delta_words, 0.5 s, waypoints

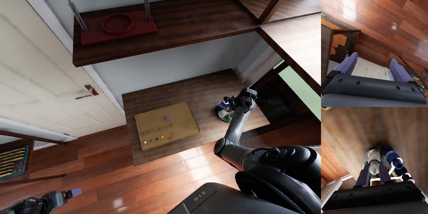R 515 801 352, 1 100 1, -2 -1 100, 27. L -446 693 -166, 0 100 0, -85 0 -52, 94. Base. Head -31 66. Camera 943, 0 91 42, 100 0 0

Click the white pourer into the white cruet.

R up 5 tipnear 1 tipleft 1 close 27 L left 2 up 1 near 2 tipaway 0 B500500500 E501500
